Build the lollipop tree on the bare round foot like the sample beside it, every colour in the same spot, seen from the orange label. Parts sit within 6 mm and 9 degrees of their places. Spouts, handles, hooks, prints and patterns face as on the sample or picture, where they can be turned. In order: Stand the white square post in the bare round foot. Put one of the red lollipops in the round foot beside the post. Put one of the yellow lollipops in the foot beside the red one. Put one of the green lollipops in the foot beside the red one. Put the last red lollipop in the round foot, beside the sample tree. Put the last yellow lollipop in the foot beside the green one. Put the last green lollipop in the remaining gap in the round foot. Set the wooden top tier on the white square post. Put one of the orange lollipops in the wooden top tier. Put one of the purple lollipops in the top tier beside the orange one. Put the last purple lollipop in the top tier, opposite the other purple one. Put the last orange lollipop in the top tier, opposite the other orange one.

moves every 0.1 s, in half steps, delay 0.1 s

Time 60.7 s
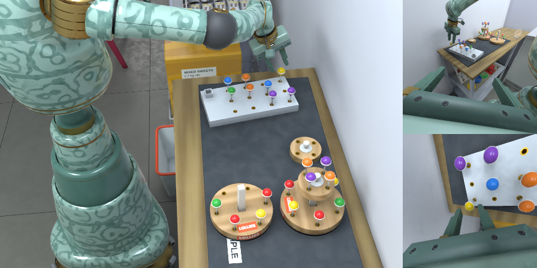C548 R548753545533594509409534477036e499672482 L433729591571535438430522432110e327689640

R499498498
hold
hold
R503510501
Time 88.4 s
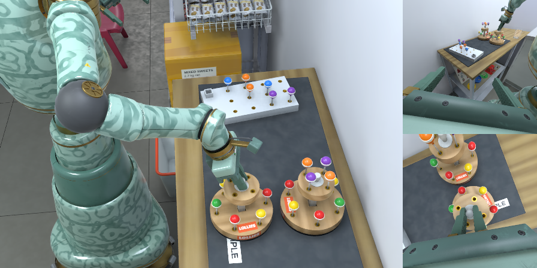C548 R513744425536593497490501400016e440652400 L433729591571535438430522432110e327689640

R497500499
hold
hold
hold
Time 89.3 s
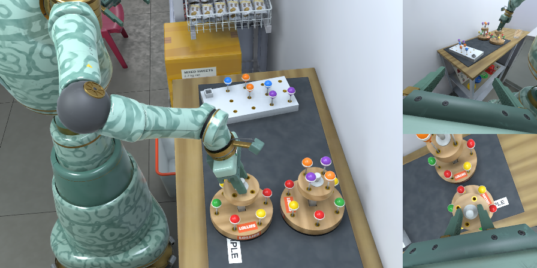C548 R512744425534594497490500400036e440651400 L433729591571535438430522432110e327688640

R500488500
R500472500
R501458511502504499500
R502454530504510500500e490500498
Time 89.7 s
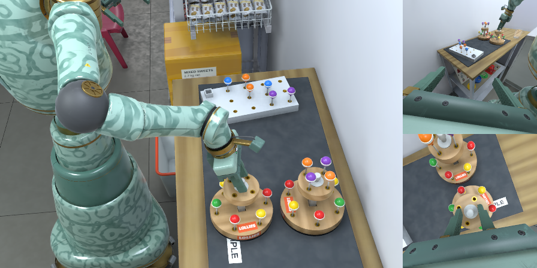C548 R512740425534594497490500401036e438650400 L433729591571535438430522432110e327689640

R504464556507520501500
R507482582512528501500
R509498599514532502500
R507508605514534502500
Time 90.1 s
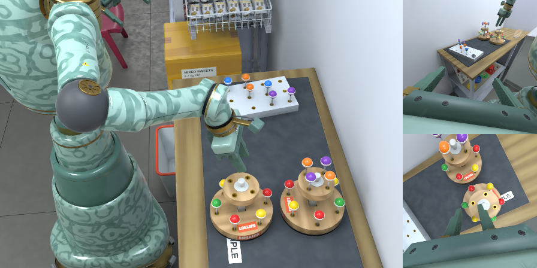C548 R513734439533594498474507404036e445651401 L433729591571535438430522432110e327689640

R508512606514534502500
R507512605516534501500
R507512605516534501500
R507514605516534501500
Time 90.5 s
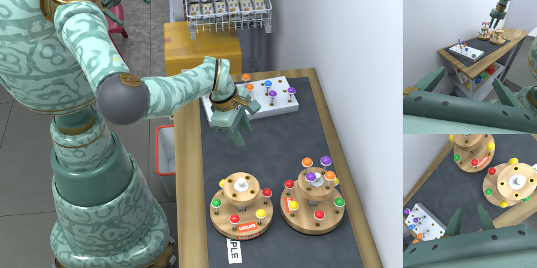C548 R515736461532595500451517414036e463654409 L433729591571535439430522432110e327689640

R509514604514536502500
R509512604514536502500e584508567
R507512605516534501500e577508575
R509510604516534501500
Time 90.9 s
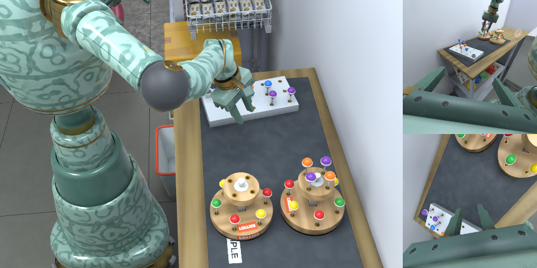C548 R517739484532595502431525432036e481656423 L433729591571535439430522432110e327688640

R506514603514534502500
R509514604514534502500
R509514604516534501500
R506518603516534501500
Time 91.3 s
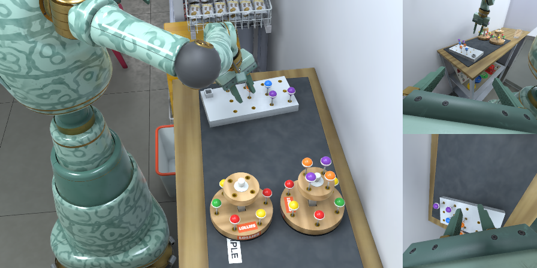C548 R520742506532595504416530454036e493660441 L433729591571535438430522432110e327688640

R507524596514532502500
R507534582512528501500
R506538560509520500500e514522562
R506536529506508499500
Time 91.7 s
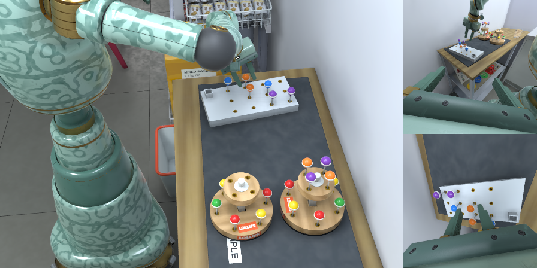C548 R521748526532594506408533477036e499666459 L433729591571535439430522432110e327688640

R505524506
R501512497
hold
R500500500500500500500
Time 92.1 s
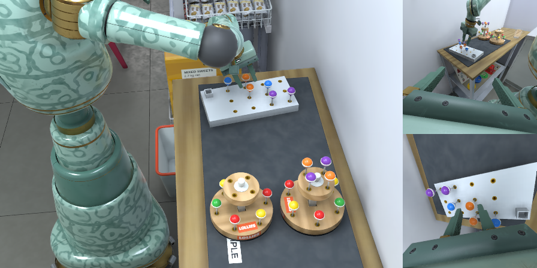C548 R522753528533594507408534479036e499667460 L433729591571535438430522432110e327688640

hold
hold
R499498498
hold
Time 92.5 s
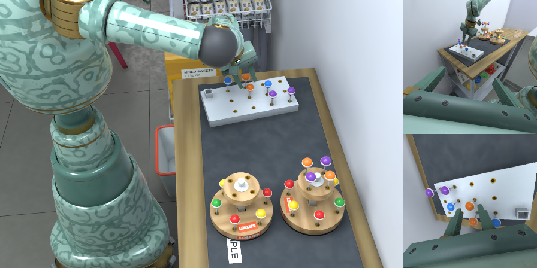C548 R522753528533594507408534479036e499667460 L433729591571535438430522432110e327688640

hold
R503510501
R507520501
R510526502
R508526503
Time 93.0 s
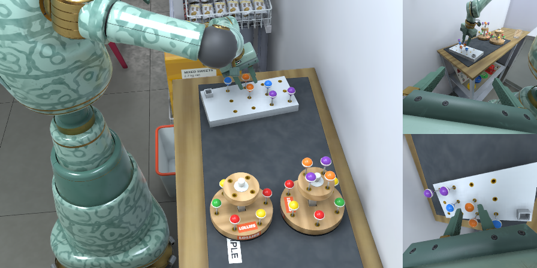C548 R523756528533594507408534479036e498669461 L433729591571535438430522432110e327688640

R507524501
R506518499
hold
R500502500
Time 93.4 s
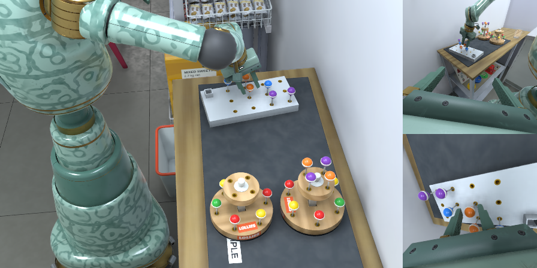C548 R525760528533594507408533479036e498671463 L433729591571535438430522432110e327688640

hold
hold
R500500500500500500483
hold
hold
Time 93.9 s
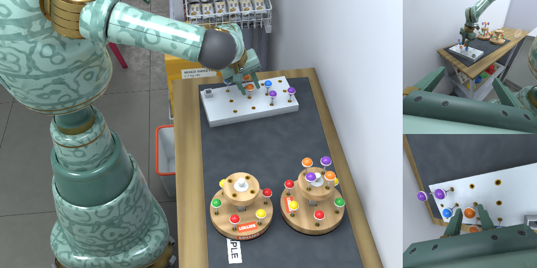C548 R525760528533594507408534479023e498672463 L433729591571535438430522432110e327688640

hold
R499496498
R499482498
R501464497
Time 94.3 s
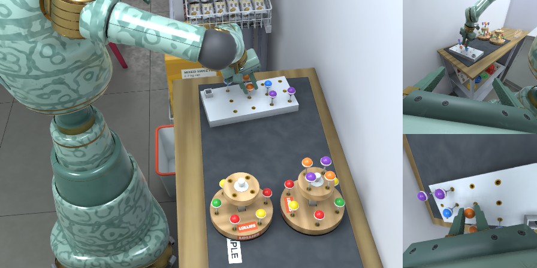C548 R525759528533594507408534479023e498671462 L433729591571535438430522432110e327688640

R500452491500502500500
R495448478500504500500
R492448450500508500500
R489450422501512502500
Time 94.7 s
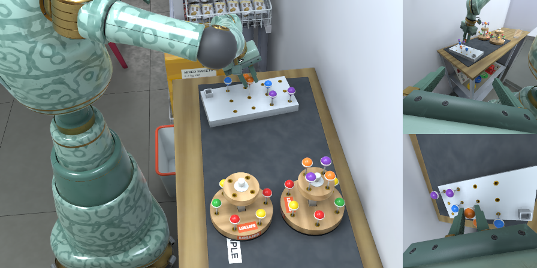C548 R524748523533594506408534482023e498665455 L433729591571535438430522432110e327689640

R486458404501514502500
R484466396500516500500
R483470394500518500500
R484470396498518501500
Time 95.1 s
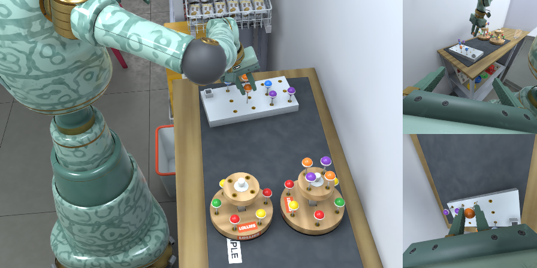C548 R520741501533594504406534493023e489660435 L433729591571535438430522432110e327689640

R486470395498516501500
R485472393498516501500
R483472394500516500500
R484472396500516500500
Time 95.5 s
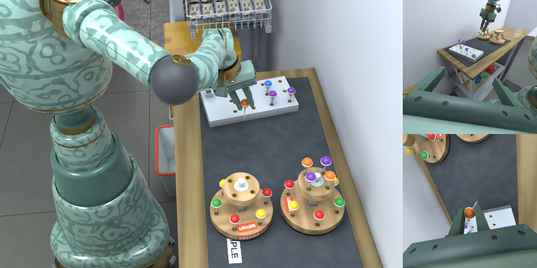C548 R517734479533594500406533504023e474655417 L433729591571535438430522432110e327689640

R485472397500516500500
R486472395498518501500e410488443
R484472396498518501500e407494451
R484470396498516501500e405496459
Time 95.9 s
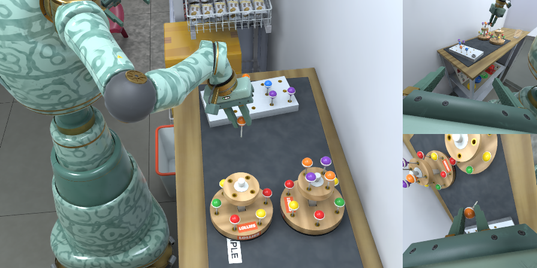C548 R513728457533594496407533516023e454653404 L433729591571535438430522432110e327689640

R484470396500516500500
R484472396500516500500
R486478395497516499500
R487486396497516499500e429498489
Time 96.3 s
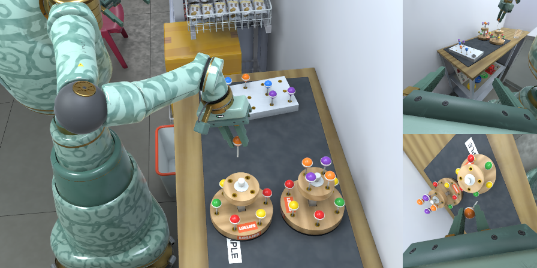C548 R510723434532594492409533526023e435650399 L433729591571535438430522432110e327688640

R486508408500516500500e445508495
R487528423500512500500
R494536454
R498534483
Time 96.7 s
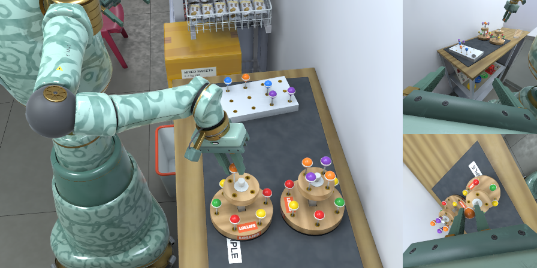C548 R507727418531594489412533534023e427652398 L433729591571535438430522432110e327689640

R500520500500502500500
R501506502500502500500
hold
hold
hold
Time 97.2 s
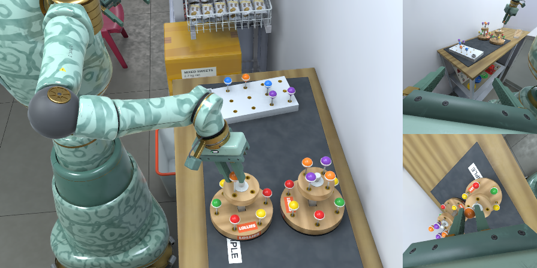C548 R507730418531594489412533534023e428652398 L433729591571535438430522432110e327689640

R499506498
R498516496498500501500
R499520498496500500500
R501522502493500499500e514510502
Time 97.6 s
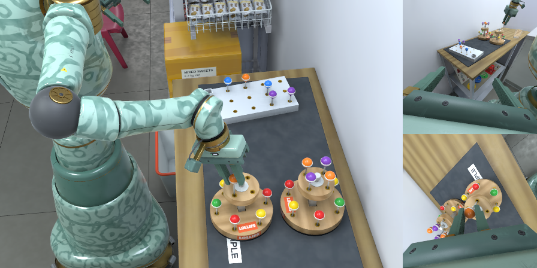C548 R507733418531594487412533534023e429652398 L433729591571535438430522432110e327689640

R502520504491500500500e516508501
R502518504494500501500e517508502
R501512502496500502500
hold
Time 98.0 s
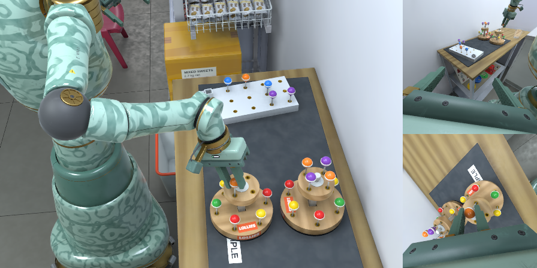C548 R508737418530594483412534532023e432654399 L433729591571535438430522432110e327689640

hold
hold
hold
hold
R498498501500500500513
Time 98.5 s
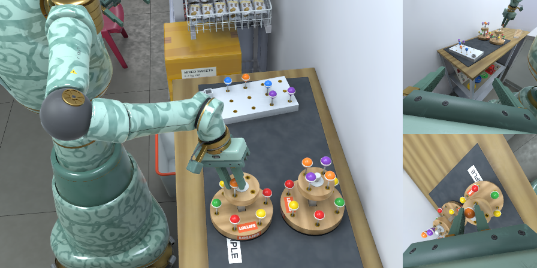C548 R508737418530594483412534532023e433654399 L433729591571535438430522432110e327689640

hold
hold
hold
R498492501
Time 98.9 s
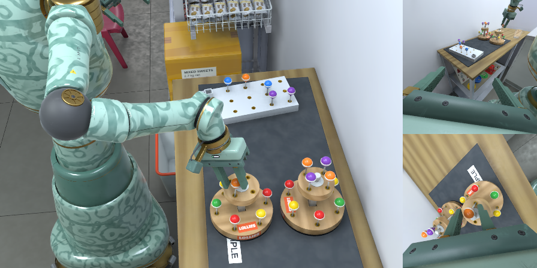C548 R507737418530594483412534532036e432654399 L433729591571535438430522432110e327689640

R491474505
R492460515
R499454532502498499500
R513466556503496501500
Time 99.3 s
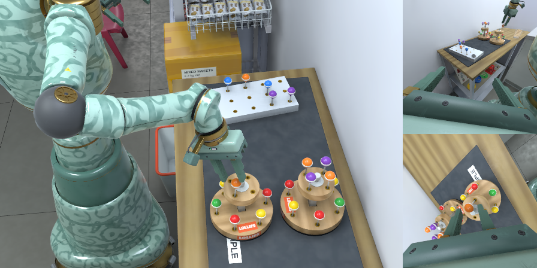C548 R506729422531594484412534532036e430652399 L433729591571535438430522432110e327689640

R525486584503496501500e557506506
R534504600504494500500
R535514601504494500500
R530520602505494502500
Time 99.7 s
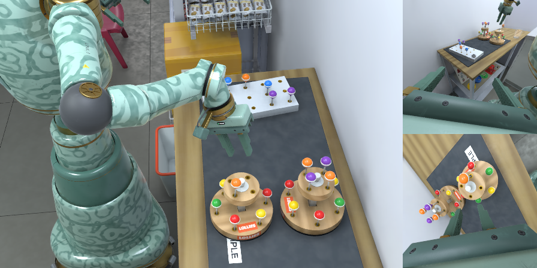C548 R513729441531594487410533529036e446653402 L433729591571535438430522432110e327689640

R531520603504492500500
R530520602504492500500
R532520601505494502500
R532520601505494502500
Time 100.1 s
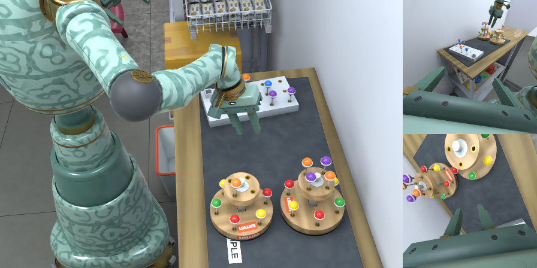C548 R520733463531595491409532526036e467654411 L433729591571535438430522432110e327688640

R530520602504494500500
R530520602504494500500
R533520602504492500500e571508576
R532518601504492500500e565506581
